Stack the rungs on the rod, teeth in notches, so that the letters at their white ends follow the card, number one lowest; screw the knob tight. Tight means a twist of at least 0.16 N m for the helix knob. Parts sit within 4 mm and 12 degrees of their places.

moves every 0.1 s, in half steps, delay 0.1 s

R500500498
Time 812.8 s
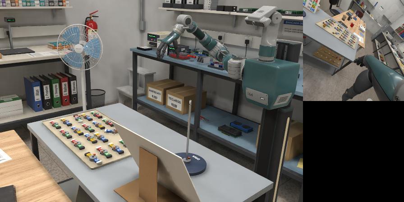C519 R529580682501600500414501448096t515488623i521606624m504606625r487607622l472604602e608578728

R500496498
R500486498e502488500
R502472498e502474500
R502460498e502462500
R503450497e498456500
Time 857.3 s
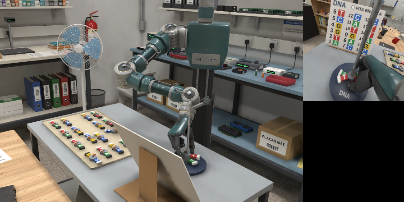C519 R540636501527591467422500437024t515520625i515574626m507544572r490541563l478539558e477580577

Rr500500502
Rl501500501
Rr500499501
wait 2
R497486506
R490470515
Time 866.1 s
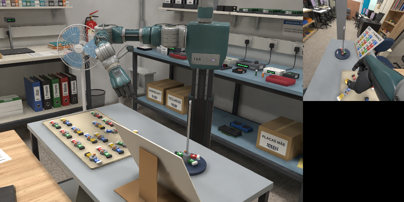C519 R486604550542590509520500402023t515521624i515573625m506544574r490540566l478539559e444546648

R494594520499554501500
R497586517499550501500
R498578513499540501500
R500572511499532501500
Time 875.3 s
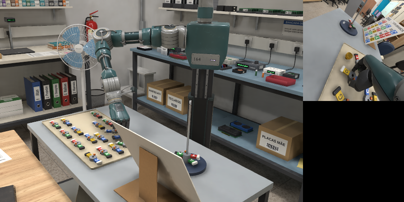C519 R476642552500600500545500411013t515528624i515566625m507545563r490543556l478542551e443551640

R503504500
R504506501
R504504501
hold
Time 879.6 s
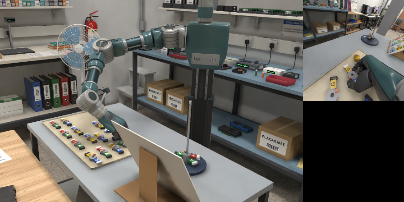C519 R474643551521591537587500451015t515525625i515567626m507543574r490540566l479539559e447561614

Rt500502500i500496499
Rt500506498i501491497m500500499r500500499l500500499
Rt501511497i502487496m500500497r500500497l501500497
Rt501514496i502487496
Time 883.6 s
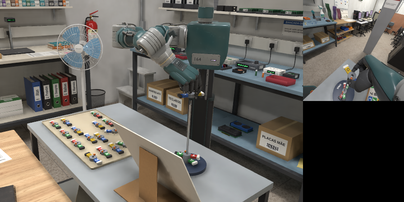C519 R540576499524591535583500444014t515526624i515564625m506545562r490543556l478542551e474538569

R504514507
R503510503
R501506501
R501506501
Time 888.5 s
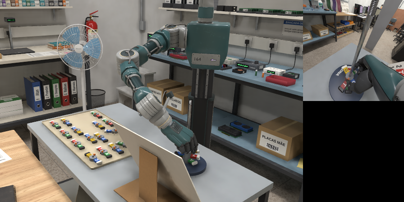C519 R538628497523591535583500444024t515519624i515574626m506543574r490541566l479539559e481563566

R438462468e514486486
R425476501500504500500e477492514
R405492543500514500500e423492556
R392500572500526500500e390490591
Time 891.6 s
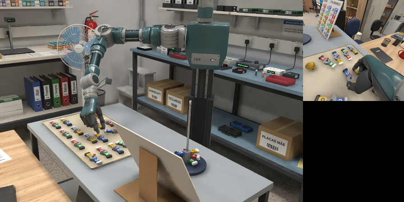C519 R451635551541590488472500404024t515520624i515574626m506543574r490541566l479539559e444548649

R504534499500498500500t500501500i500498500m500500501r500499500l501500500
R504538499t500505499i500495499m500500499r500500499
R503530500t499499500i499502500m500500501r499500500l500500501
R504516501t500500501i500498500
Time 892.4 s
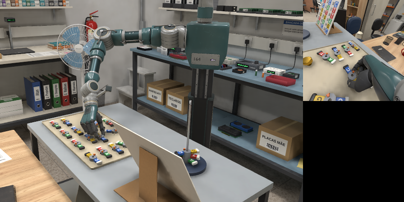C519 R451643550541590489473500404014t515526625i515567626m506543574r490540566l478539560e443550645

Rt500505499i500494498m500501499l501500499
Rt500510498i501489497m500500497r500500497l501500497
Rt501513496i502486496m500500497
R503496500m500500497r500500497l501500497
R503484500t501514496m500500497r500500497l501500497
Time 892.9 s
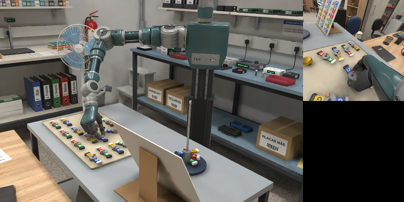C519 R451643550541590489473500404013t515527624i515565625m506543571r490540563l479539557e443550645

R506466500t501513497m500500497
R516432496499502501500i502486496m500500497r500500497l500500498
R527410490501506501500
R543410483501514501500m500500497r499500497l500501498
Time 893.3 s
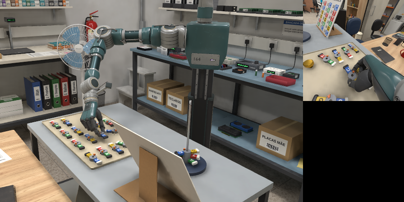C519 R452635550541591488472500404013t515527624i516565625m506544568r491540560l479539554e444547650

R555426477500518500500
R564438471500522500500i501487497m500500497r500501498
R563444470500526500500m500501498l500501499
R565446470500532500500
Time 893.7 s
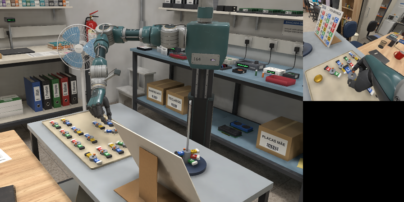C519 R463620545539591484461500408013t515527624i515565626m507544564r490540558l479540552e444546652

R565446470499536499500i502487496m500501499r499501499
R578440465499542499500
R591428458499550499500
R604418452499556499500r500502499l500501499e493494375
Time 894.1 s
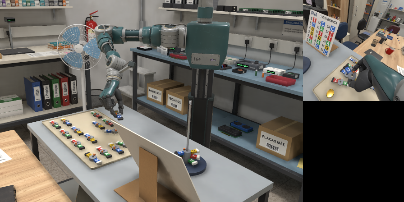C519 R476609538533591474438500421013t515527624i515565625m507545563r490541557l478541552e443548642

R607416449499558499500e504482342
R607414449500558500500e523474315
R608420453501558499500
R608418453501558499500e576464306
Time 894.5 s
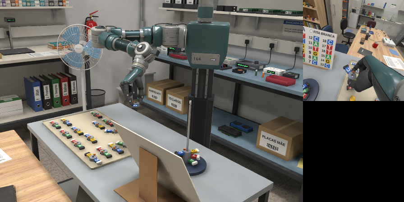C519 R495592527521590462413500451013t515527624i515565625m507545563r490543556l478542551e447544608

R609420452503556500500e601456314
R615428449503550500500e618436337
R622440447503540500500e630410367
R619458447501528499500e633398401
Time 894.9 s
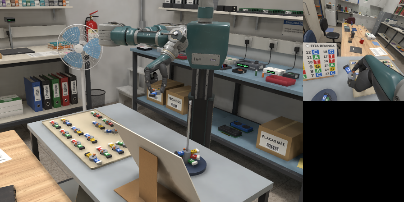C519 R516578516506590458401500486013t515527624i515565625m507545563r490543556l478542551e469531575

R612474449500518500500e627408429
R588490458e602430456
R561498471e571454475
R531500486501500499500e535476490
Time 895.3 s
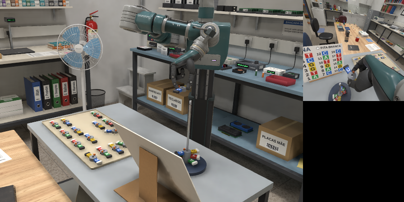C519 R536573507501591458400499497013t515527624i515565625m507545563r490543556l478542551e490516564

Re511492497
hold
hold
hold
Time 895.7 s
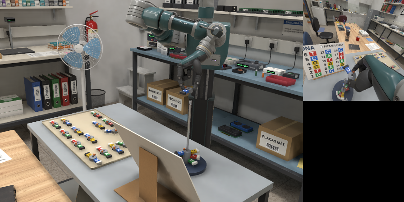C519 R538573505501591458400500497013t515527624i515565625m507545563r490543556l478542551e492515564

R504500501
hold
R503502503
hold
hold
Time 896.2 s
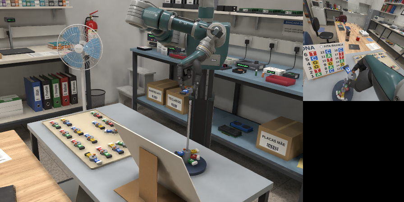C519 R538574506501591458400500497013t515527624i515565625m507545563r490543556l478542551e492515563

hold
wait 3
R506502494
R509506489
R510512482
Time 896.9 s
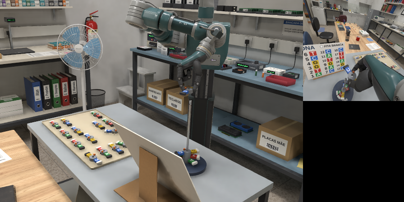C519 R538575504501591458400500497013t515527624i515565625m507545563r490543556l478542551e493516563

R512514480
R510516485
R507514490
R504512496
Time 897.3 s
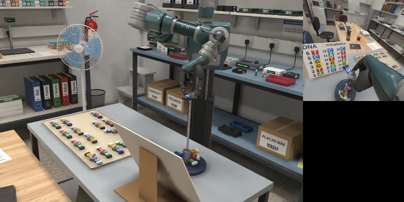C519 R540578501501591458400500497013t515527624i515565625m507545563r490543556l478542551e495518561

R503508500
R504506501
R503506503
R501506501
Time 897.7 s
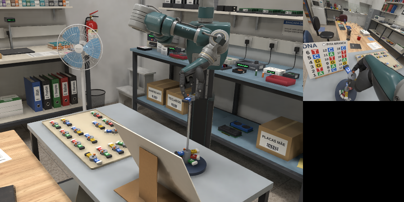C519 R540579501501591458400500497013t515527624i515565625m507545563r490543556l478542551e495519560

R501504501
hold
R504500501
hold
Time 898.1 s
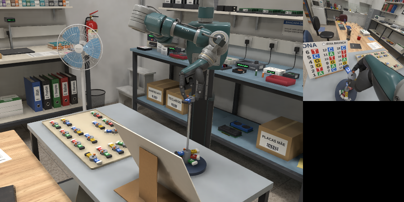C519 R540580500501591458400500497013t515527624i515565625m507545563r490543556l478542551e495519560

hold
R503522503
R503542503e501520493
R503540503e504516493
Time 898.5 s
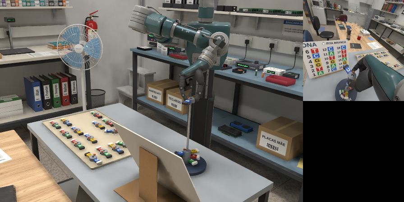C519 R540584501502591458400500497013t515527624i515565625m507545563r490543556l478542551e495521560

hold
hold
hold
hold
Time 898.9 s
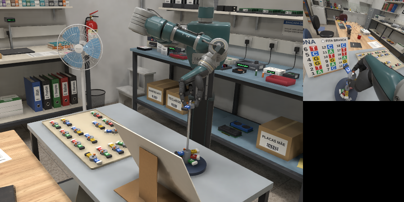C519 R540586501502591458400500497013t515527624i515565625m507545563r490543556l478542551e496522559

hold
hold
hold
R501498501
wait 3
R504514501
R503536500
R503568500500502500500
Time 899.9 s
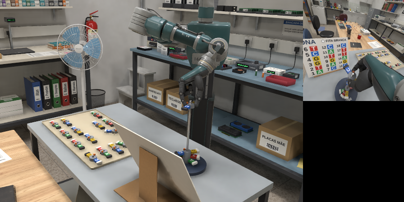C519 R540588501502591458400500497013t515527624i515565625m507545563r490543556l478542551e496523559

R503592500
R504610501499504501500e516562482
R501614501e514582483
R501612501e506600489
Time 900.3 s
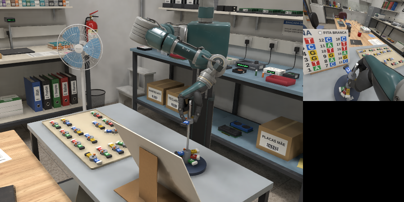C519 R540607501500591458400500499013t514527624i515565625m507545563r490543556l478542551e498536555

R501604501500502500500e500602497
R501578501e501578501
R501550501
R501526501
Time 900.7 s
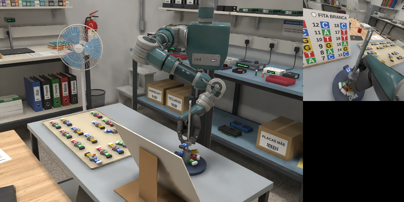C519 R540625501500591458400500500013t514527624i515565625m507545563r490543556l478542551e498552555

R501518501
R501510501
R501508501t501510498i501491498
Rt500504499i500497499e497516503
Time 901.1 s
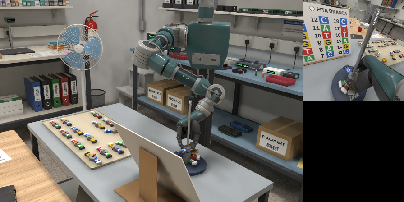C519 R540628501500591458400500500013t514527624i515565625m507545563r490543556l478542551e499554555

R501502501t500499500i500501500
Rt500499500i500501500
Rt500498500i500502500
Rt500498500i500502500
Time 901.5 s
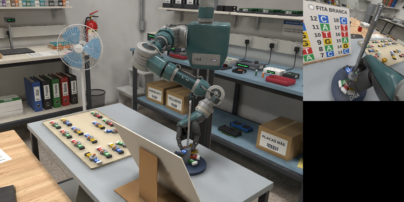C519 R540629501500591458400500500016t514525624i515567626m507545563r490543556l478542551e498555556

Rt500495500i500506500m500500502r500499501l500499501
Rt501495500i500506500m500499505r500499502
Rt501497500m500500506r500498506l501498505
Rm500500506r500499504l501499504
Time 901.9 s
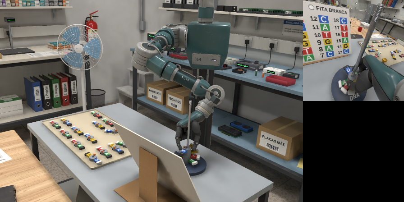C519 R540629501500591458400500500024t514520624i515573626m507544567r490542557l478541552e498555556

Rm500500505r500499507l501499506
Rm500499504
Rm500500502r500499503l500499503
Rm500500502r500500501
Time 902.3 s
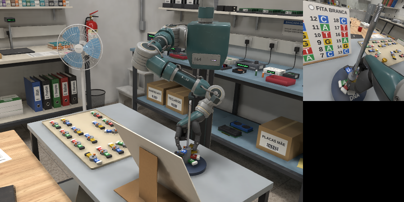C519 R540629501500591458400500500025t515519624i515574626m507544573r490540565l479539559e498555556

Rr500500501l500500501
hold
R503492506
R503478511
R500464531e476500510
R498454561e459522521
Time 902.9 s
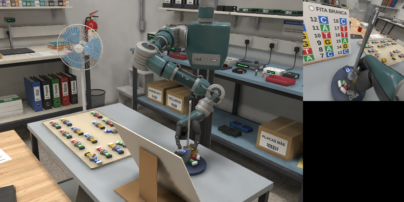C519 R540626502500591458400500500025t515519624i515574626m507544574r490540566l479539560e496554556

R477460582e436534535
R444472583500498500500e417522547
R409490573500490500500e395496564
R385500562500480500500e377478586
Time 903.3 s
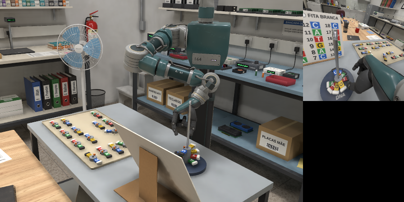C519 R532619517501591458400500498025t515519624i515574626m507544574r490540566l479539560e480558565

R371506557500466503500e366468615
R368508557500454503500e364464647
R369508564501446501500e371460683
R373506571500442500500e390466717
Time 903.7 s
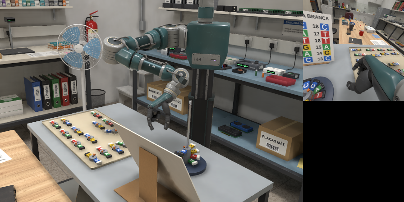C519 R507621528511591459404500473025t515519624i515574626m507544574r490540566l479539560e454551593

R378506578501442501500e418472737
R383508584501442501500
R392508584500444500500
R400508584500448500500
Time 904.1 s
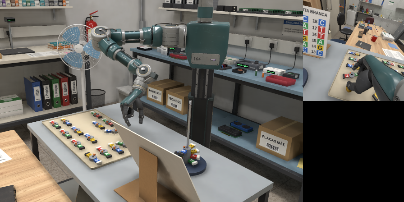C519 R484622544526591468422501438025t515519624i515574626m507544574r490540566l479539560e443547640

R409506581500452500500
R427504566500464500500
R449500548499474501500
R463502536500478500500
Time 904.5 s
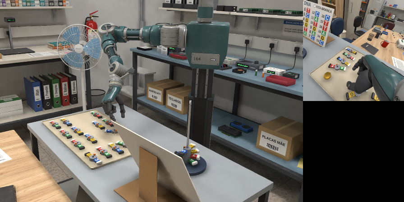C519 R468623559535591476443501418025t515519624i515574626m507544574r490540566l479539560e449546665

R466502534500480500500
R466502536500480500500
R467502538501480501500
R463502539501482501500
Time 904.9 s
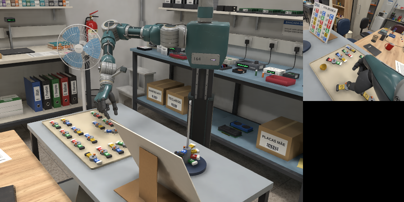C519 R460624566538590481455500411025t515519624i515574626m507544574r490540566l479539560e451541670

R461502541500484500500
R460502545499484501500
R461504546500484500500
R459510546500484500500
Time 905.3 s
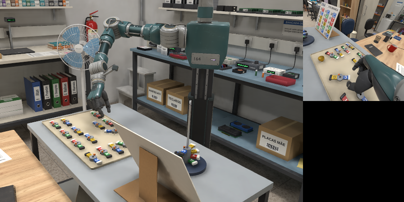C519 R451625574539591485465500406025t515519624i515574626m507544574r490540566l479539560e453541676

R453528543499486499500
R457542536499490499500
R473548521
R491538508
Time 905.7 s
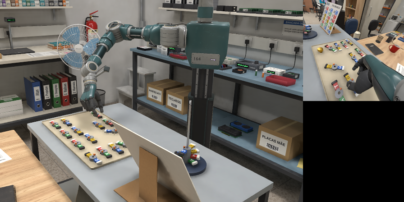C519 R442631583541590488472500404025t515519624i515574626m507544574r490540566l479539560e454547677

R501522501
hold
hold
hold
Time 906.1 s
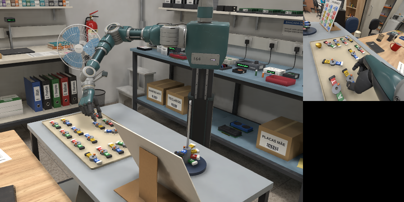C519 R442635583541590488473500404025t515519624i515574626m507544574r490540566l479539560e454548676

R503508500t500502500i500498500
R506520500t501506499i501494499m500500499r500500499l500500499
R506534500t500502500i500498500m499500500r500499500l501500500
R506540500r500500501
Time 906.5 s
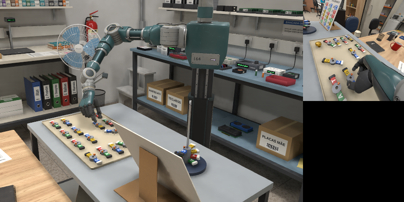C519 R442639583541590488473500404019t515523624i515570625m506544574r490540566l479539559e453549675

R503532500m500500501r500500501
R503518500t500502500i500497500
Rt500505500i500495500
R503500500t500505500i500495500
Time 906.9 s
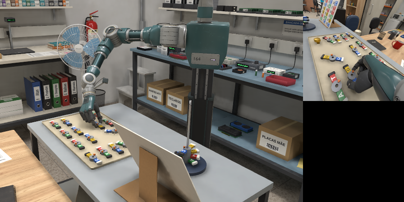C519 R442643583541590488473500404018t515524624i515569626m506544574r490540567l479539560e452551673

Rt500505500i500495500
R503498500500498500500t499500500i500499500
Rt500505499i500494499m500500499r500500499
Rt500509497i501490497m500500497r500500497l500500498
Rt501507498i501493498l500500497
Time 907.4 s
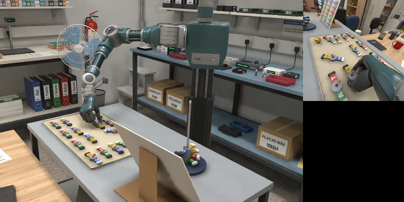C519 R442643583541590489473500404013t515527624i515566626m506544573r490540565l479539559e452551673

R503496500t500505499i501495499m500500497r500500497
R501484501m500500497r500500497l500500497
R503466500m500500497r500500497
R513436493501502501500m500500497l500501498
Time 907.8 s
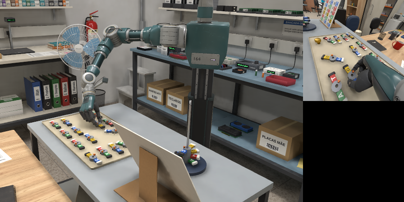C519 R442641583541590489473500404014t515526624i515566626m507544569r490540561l479539555e452550674

R527410479501504501500
R553402454500506500500t501506499m500500498r500501498l500501499
R573412431500510500500t501507498i501493498m500501498l500501498
R577430422500514500500t501508498i501491497m500500497r500501498
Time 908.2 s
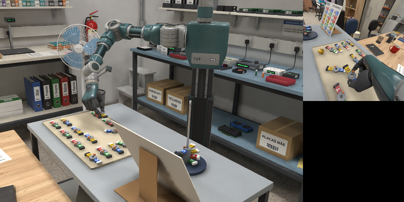C519 R451623575540591487469500405014t515527624i515566626m507544566r490541559l478541553e453541675

R571442424500516500500t501510498i501490497m500500497r500501498l500501498e483478463
R569446427499518499500t501512497i501489497m500501498e485498470
R569444427499520499500t501510498i501491498r499501498
R573444426499522499500t501512497i501490497m500501499l500500499
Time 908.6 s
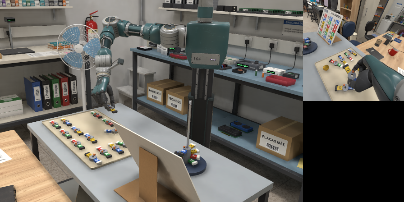C519 R464612560539591483459500409014t515527624i515566625m507545563r490542557l478542552e450539668

R580438419500524500500i502488497r500501499
R589432413500526500500r500501499
R594428413499526499500
R598428415499526499500
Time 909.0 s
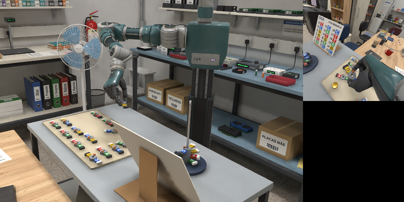C519 R481599543535591477445500417014t515527624i515565625m507545563r490543556l478542551e444545651

R600428419499526499500
R604428423500526500500e502510336
R605428428500526500500
R608428430500526500500
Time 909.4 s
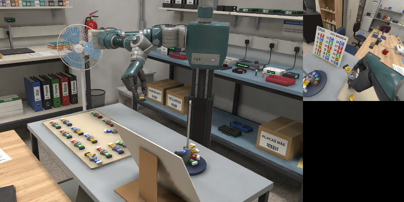C519 R500585527531591471431500428014t515527624i515565625m507545563r490543556l478542551e444548619

R612436432500522500500
R615446432500518500500
R615462429500512500500e583480357
R611478430500508500500e587482381
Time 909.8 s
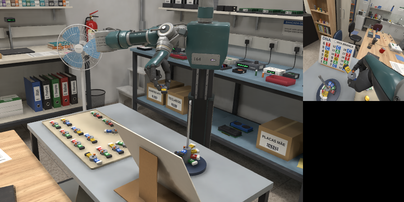C519 R522574513527590467422501438014t515527624i515565625m507545563r490543556l478542551e458545586

R587492443e573488414
R560500461
R530502479
Rt501509498i501491498
